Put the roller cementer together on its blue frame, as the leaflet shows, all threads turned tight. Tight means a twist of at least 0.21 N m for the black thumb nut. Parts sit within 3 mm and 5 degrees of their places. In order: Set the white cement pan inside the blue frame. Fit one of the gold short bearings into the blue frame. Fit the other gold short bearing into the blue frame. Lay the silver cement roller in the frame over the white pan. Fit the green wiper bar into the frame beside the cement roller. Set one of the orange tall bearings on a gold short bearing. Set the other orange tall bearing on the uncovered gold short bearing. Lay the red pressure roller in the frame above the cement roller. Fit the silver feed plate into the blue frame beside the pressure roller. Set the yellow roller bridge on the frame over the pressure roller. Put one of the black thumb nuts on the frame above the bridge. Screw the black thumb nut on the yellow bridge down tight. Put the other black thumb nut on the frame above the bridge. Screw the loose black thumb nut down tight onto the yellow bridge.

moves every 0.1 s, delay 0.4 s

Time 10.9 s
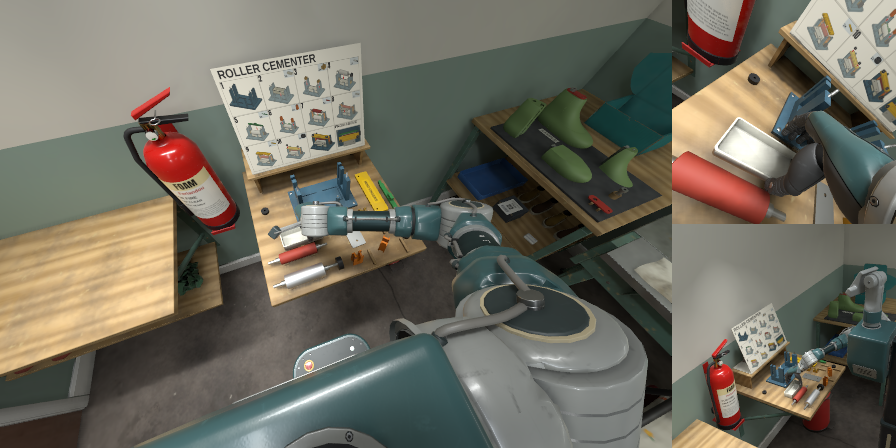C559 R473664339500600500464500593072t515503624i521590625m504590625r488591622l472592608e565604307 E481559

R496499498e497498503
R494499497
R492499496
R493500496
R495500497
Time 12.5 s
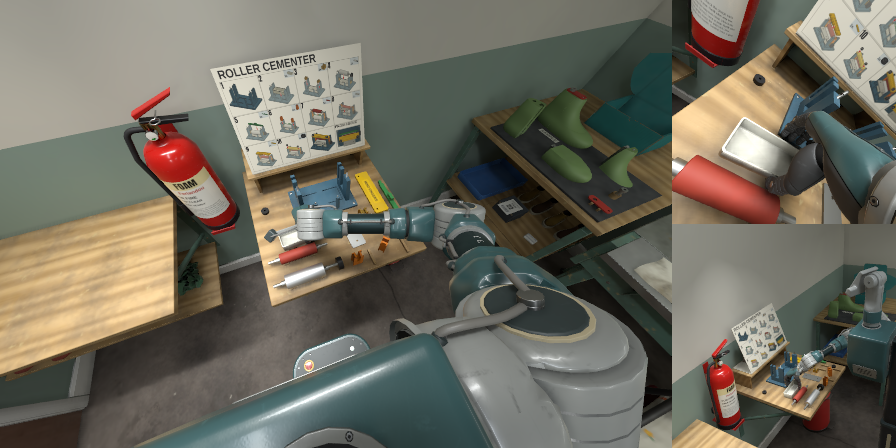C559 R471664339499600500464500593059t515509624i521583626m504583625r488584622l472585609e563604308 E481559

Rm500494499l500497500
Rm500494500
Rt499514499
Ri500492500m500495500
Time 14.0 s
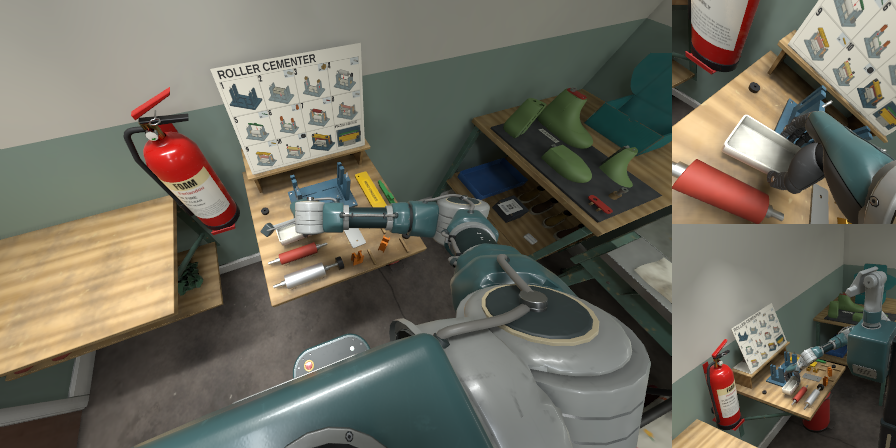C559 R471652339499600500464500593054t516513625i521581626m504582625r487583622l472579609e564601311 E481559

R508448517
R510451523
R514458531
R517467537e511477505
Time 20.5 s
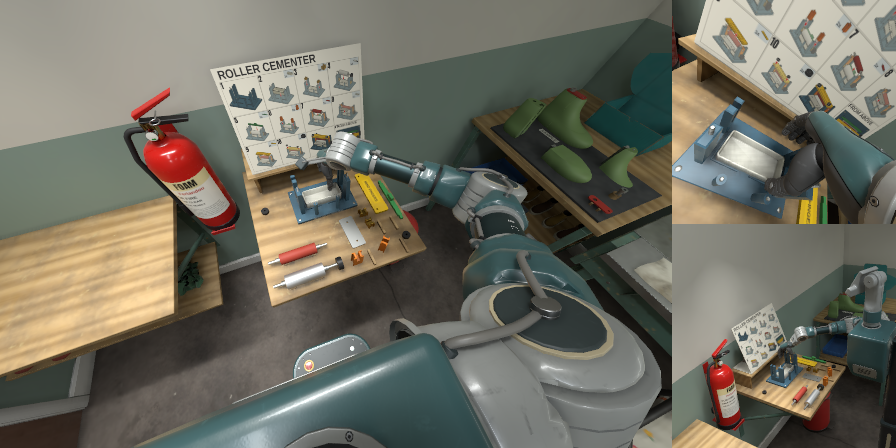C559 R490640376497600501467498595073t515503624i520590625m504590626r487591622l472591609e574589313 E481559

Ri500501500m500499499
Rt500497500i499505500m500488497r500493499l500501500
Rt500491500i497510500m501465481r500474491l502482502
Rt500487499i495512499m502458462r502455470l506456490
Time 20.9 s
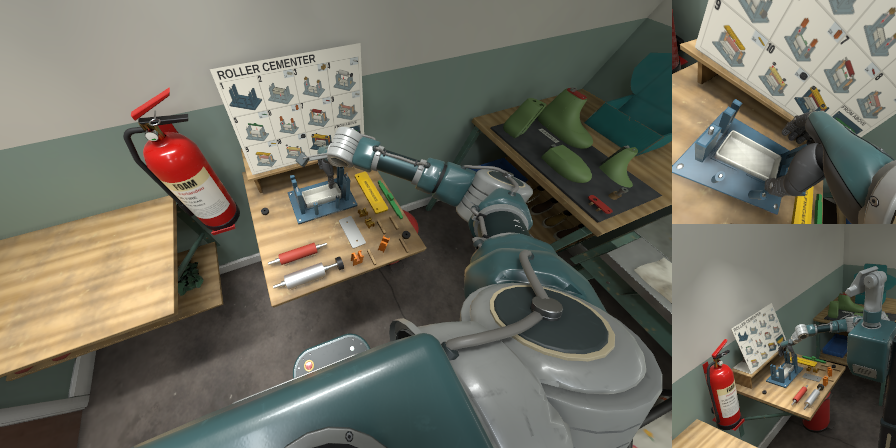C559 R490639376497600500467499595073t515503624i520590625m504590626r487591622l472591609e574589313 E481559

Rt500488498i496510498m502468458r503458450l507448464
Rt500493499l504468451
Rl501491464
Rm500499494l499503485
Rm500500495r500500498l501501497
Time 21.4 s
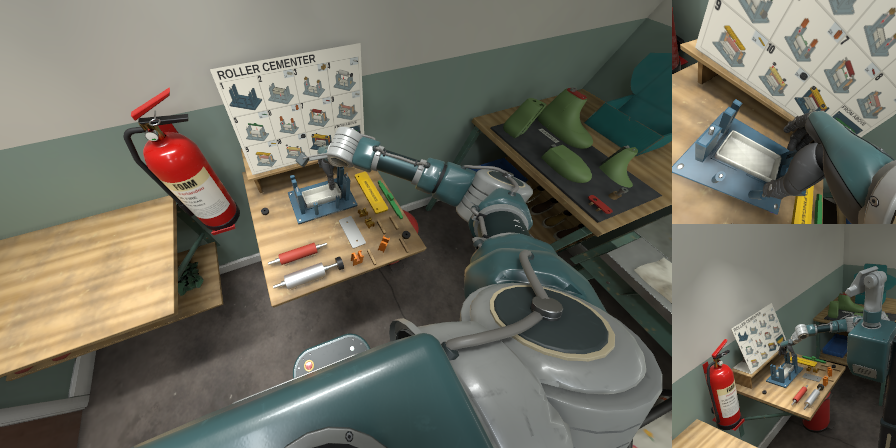C559 R490639376497600500467499595069t515492624i517603625m505550598r488554603l476558607e573589313 E481559

R502499497500498500500t500505501i499495501r500501496l500501497
R506499495501494500500t500511501i499489501
R510498492501488500500t500515501i500488500l500500498
R513498489501484500500t500513500r500500499
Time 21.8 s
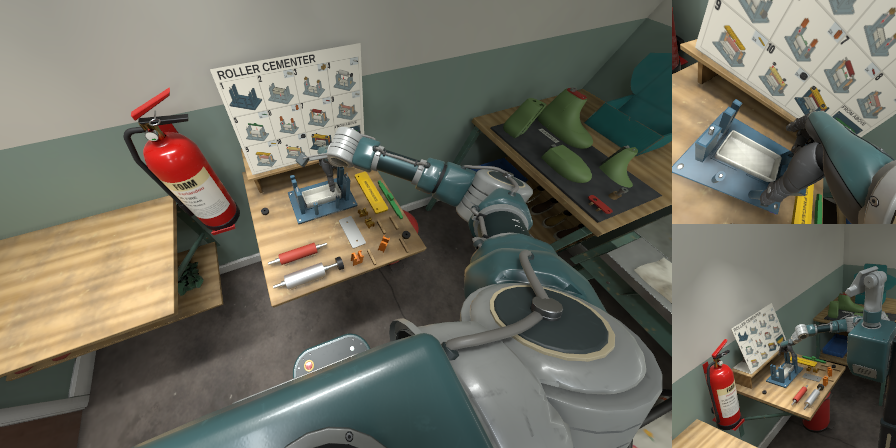C559 R490639376497600500467499595071t515488623i516604624m506543577r490539570l478539562e573589313 E481559

R515497488501482500500t500512500i500492499
R516498487501481500500t500513500i500489500
R516498487500480500500t500514500i500486500
R516499487500480500500t500512500i500487500
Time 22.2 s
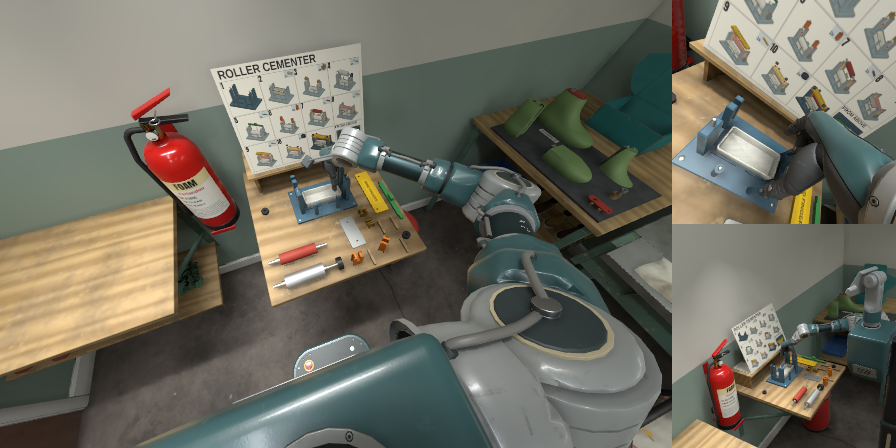C559 R493638374497600501457498590052t515500624i515591626m506544575r490540566l479539560e579586311 E481559

R516499488501480500500t500509500i500489500
R516500487501480501500t500507500i500496500
R516500487500480501500t500501500i500496500
R517500487500480500500t500502500
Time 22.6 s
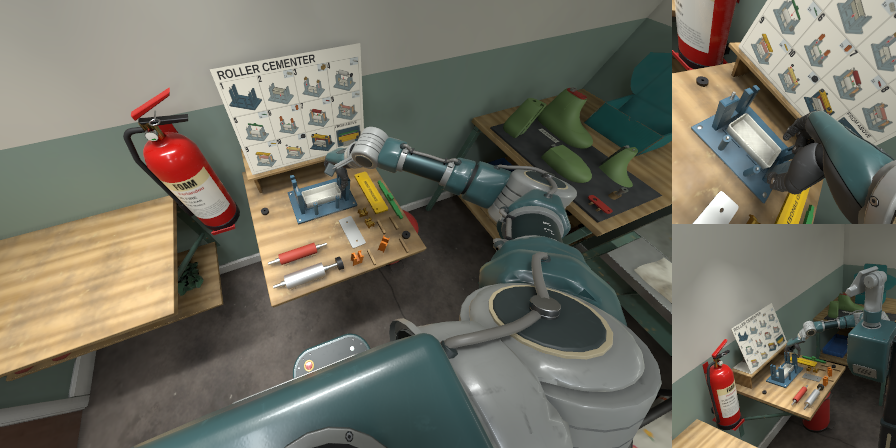C559 R499638369497600501435498576030t515516624i515578625m506544575r490540566l479539560e588581307 E481559

R516500488501480500500t500503499i500494499m500500499r500500499e511490493
R516502488501481500500t500501500i500499500m501500500r499500500
R516502487501481501500t500504499i500496499m500500499r500500499
R516503487500480501500t501510498i501491498m500500497r500500497l500500498
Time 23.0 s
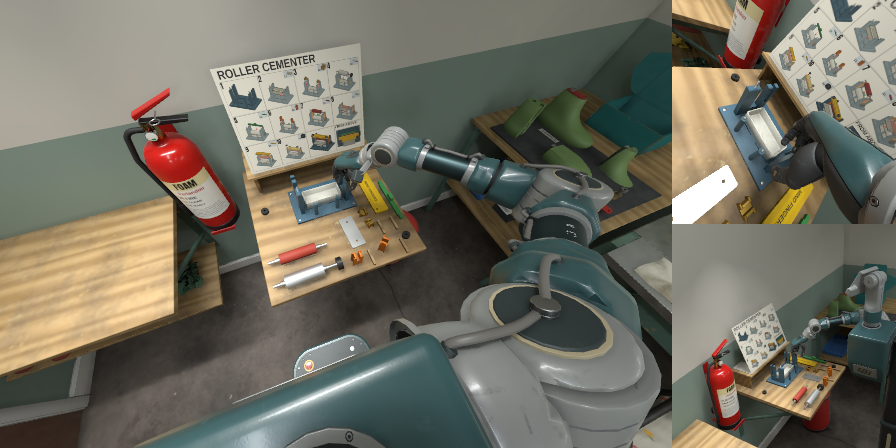C559 R506638364496600500416496555020t515523624i515571625m506543574r490540566l479539560e594577303 E481559

R516504488500480501500t500501500i500499500m499500500r501500500l501500500
R515505488500480500500t500503500i500497500m500500499r500500499l500500499
R515507487501480500500t499494502i499506502m500500502r500500502l500500501
R514508488501480501500t500496501
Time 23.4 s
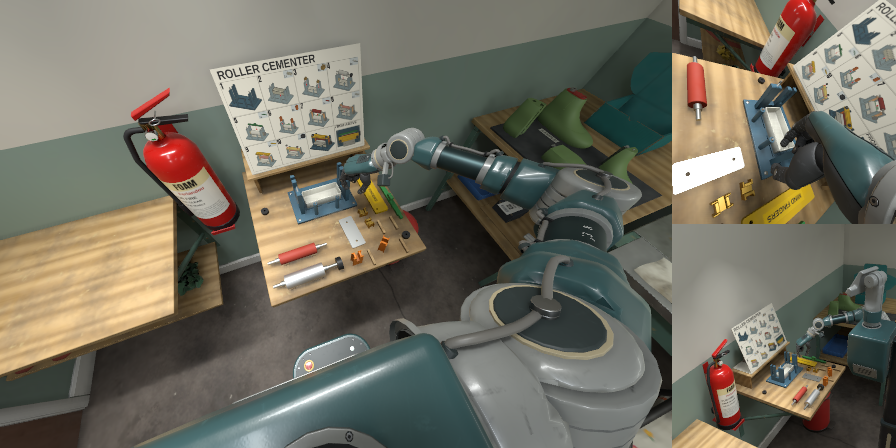C559 R513639360495600500405495531015t515525624i515567625m506543574r490540566l479539560e598575300 E481559

R513510489500480501500
R512512490500480501500
R510514491500480500500
R508515493501481500500
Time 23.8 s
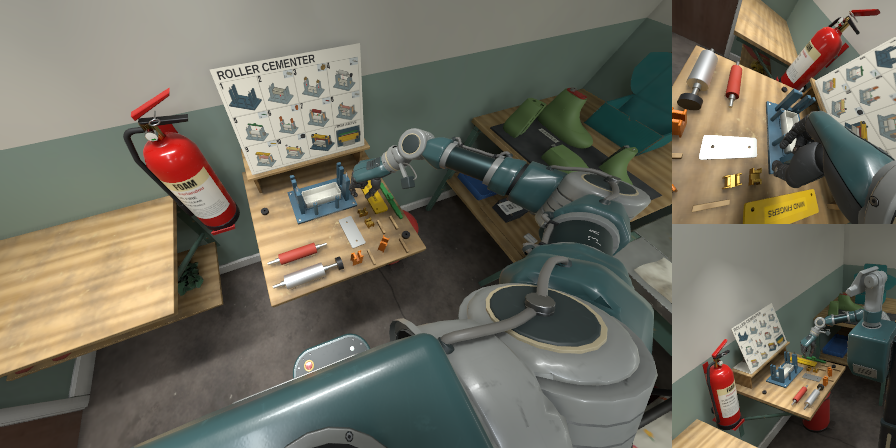C559 R519642355494600500400494503013t515527624i515567625m506543573r490540565l479539559e599576298 E481559

R505514495500483500500
R503513496500486500500e490506508
R501510497500489500500
R501507498500492500500
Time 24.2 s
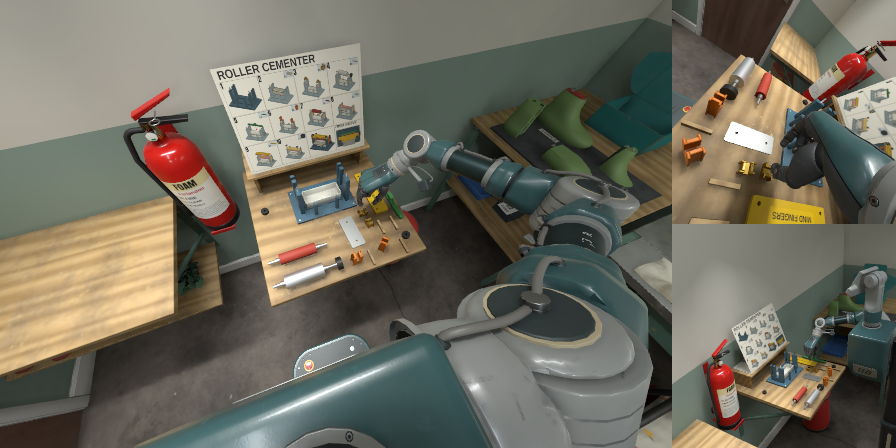C559 R524647352493600498403493476017t515525624i515569626m506543574r490540566l479539559e596579300 E481559

R500505498500495500500
hold
hold
hold
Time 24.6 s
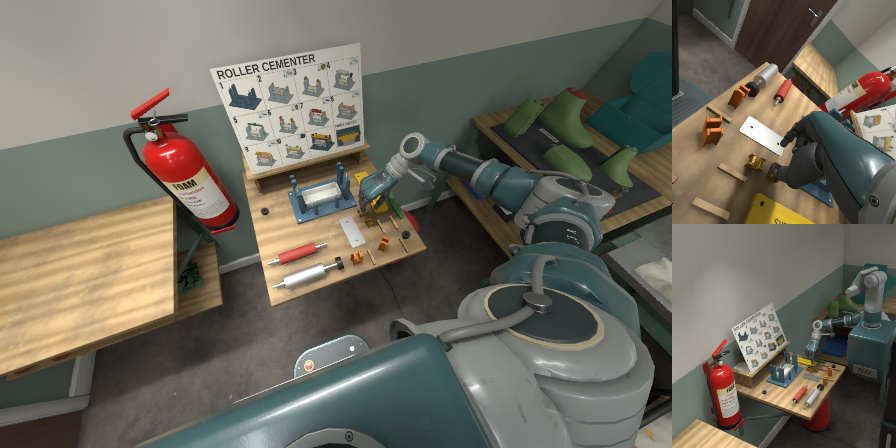C559 R526651351493600497409492458017t515525624i515569626m506543574r490540566l479539559e593581302 E481559

R500510499
R501521499
R500528498
R499527499
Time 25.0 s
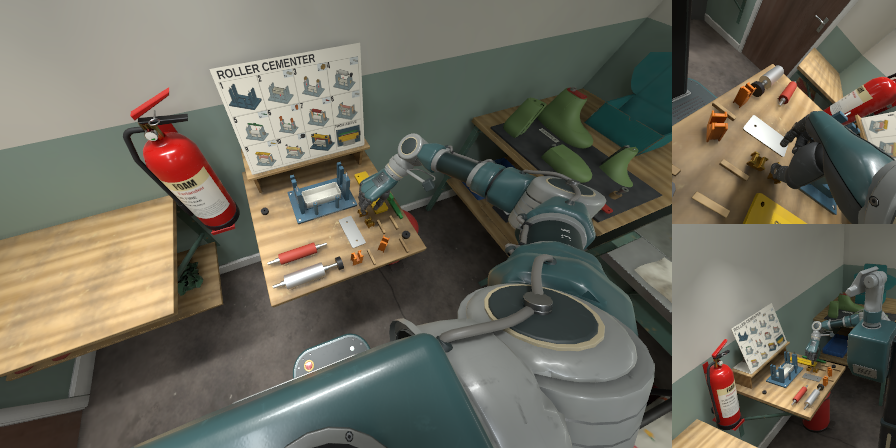C559 R526653351493600496411492456017t515525624i515569626m506543574r490540566l479539559e592582303 E481559

R499522498
R500516498
R500508499
hold
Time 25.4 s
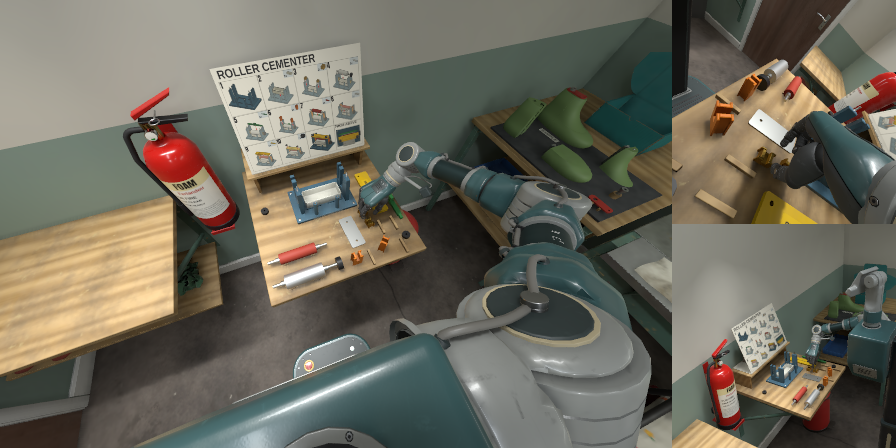C559 R526662351493600496411492456017t515525624i515569626m506543574r490540566l479539559e589586303 E481559

hold
hold
Rt500506500i500494500
hold
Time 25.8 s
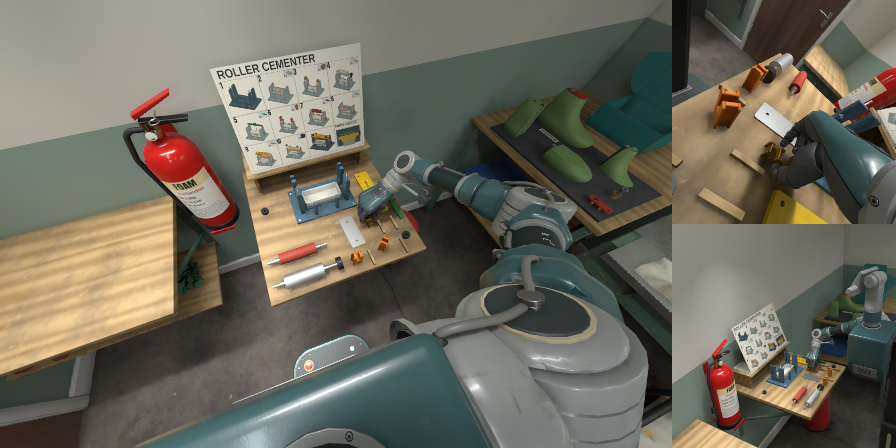C559 R526667351493600496411492456017t515525624i515569626m506543574r490540566l479539559e587589303 E481559

Rt500506500i500493500
Rt500505500i500494500
Rt500503499i500495499
Rt501509497i502489496m500500498r500500498l500500498
Rt501515495i503484494m500500497r500500497l501500497
Ri502487495m500500497
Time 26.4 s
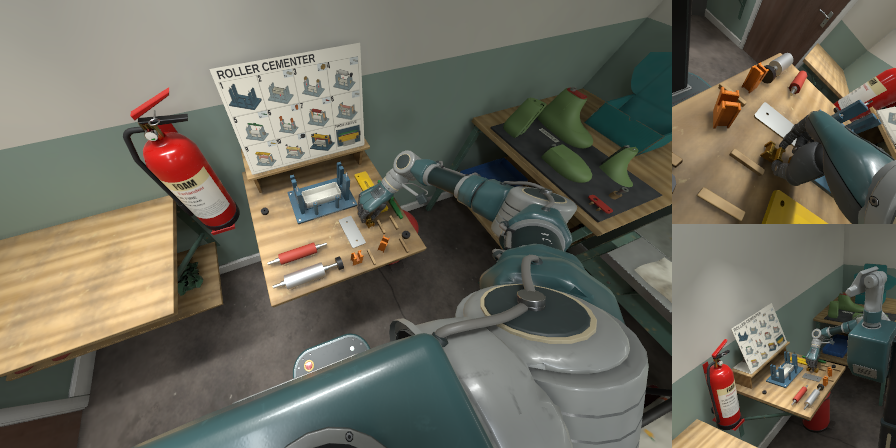C559 R526667351493600496411492456009t515530625i515564626m506543574r490540566l479539559e588589303 E481559

R499496498t501517495i502486495m500500497r500500497l501501497
R499490498500499500500i502485495m500500497r500500497
R499488499500495500500t502517495m500500497l500500498
R498491499500490500500m500500497r500500497l500500498
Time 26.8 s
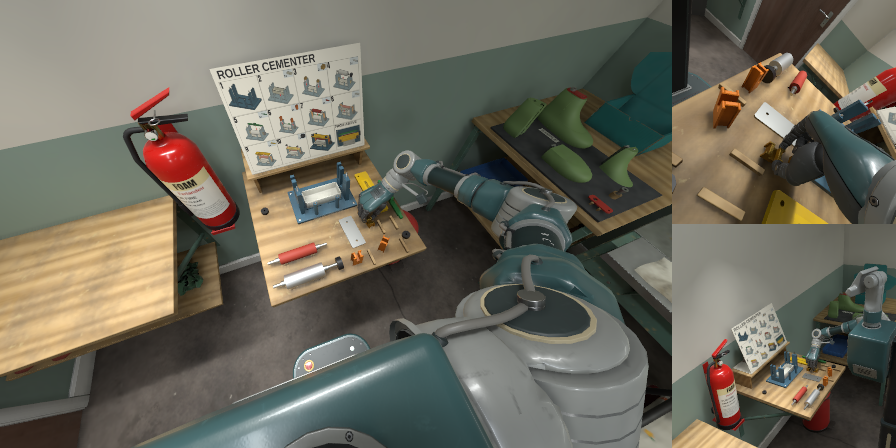C559 R526667351493600496411492456007t515530624i516561625m506543572r490540564l479539557e588589303 E481559

R497496498500486500500m500500497l500500498
R497498498501484500500i503484494m500500497r500501497l500501498
R498498498501484500500e487499511
R498498498500485499500m500500497l500501498
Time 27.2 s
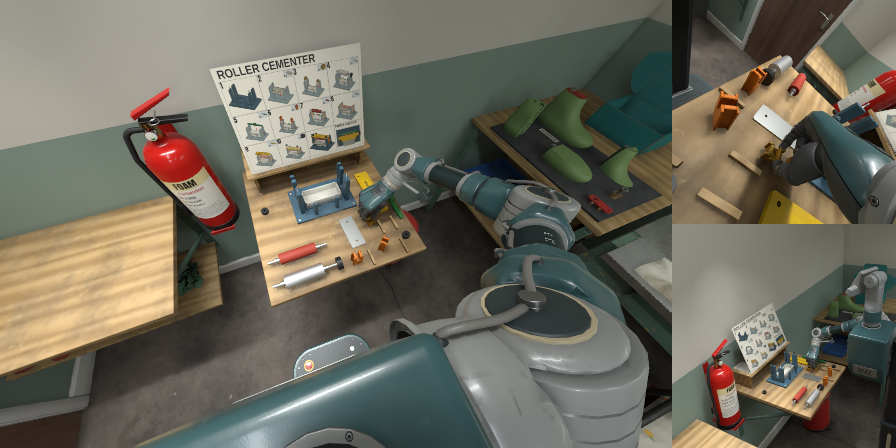C559 R526664351493600496413492452007t515531624i515561625m506544568r490540561l479540555e587588304 E481559

R499498498500487499500m500501498r499501498
R498499498500489500500
R499498498500491500500
R498499498500494500500m500501499r500502499l500501500
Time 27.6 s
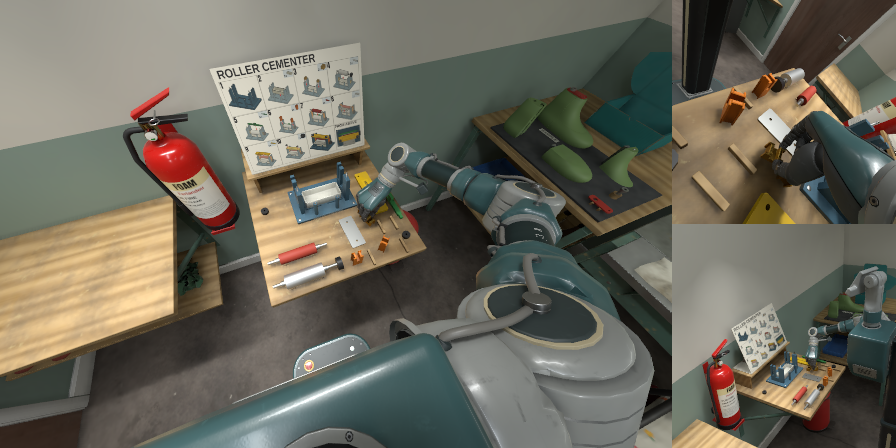C559 R525663351494600495425492434007t515530624i516561625m506544565r491541558l479540552e582588308 E481559

R499499498500497499500
hold
R500499499500499500500
hold
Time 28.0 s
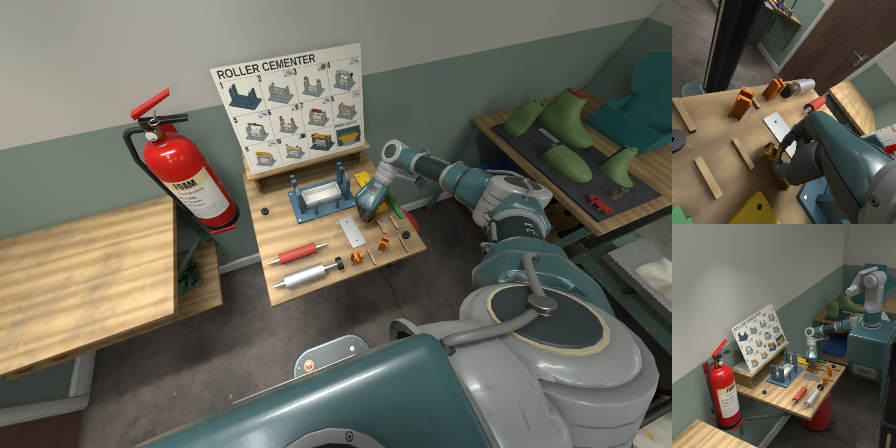C559 R525663350495600494436492424008t515530624i516561625m506545563r490541556l478541551e579588310 E481559

hold
R499499498t503517495i502485495
hold
R499499498500501499500
